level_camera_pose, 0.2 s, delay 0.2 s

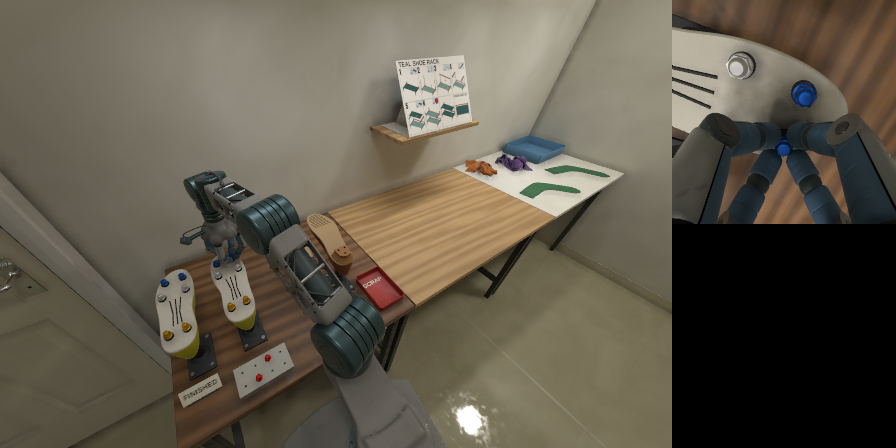R -351 596 558, -1 100 0, -11 0 99, 15, tips 0 -17 157, 17 0 158, 0 17 158, -16 0 158. Base. Camera 794, 0 64 77, 100 0 0
R412649390499600500489500599015t500500500i500500500m500500500r500500500 B500500500

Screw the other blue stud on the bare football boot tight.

R412649390500600500429499570027t500494500i506500500m500506500r494500500
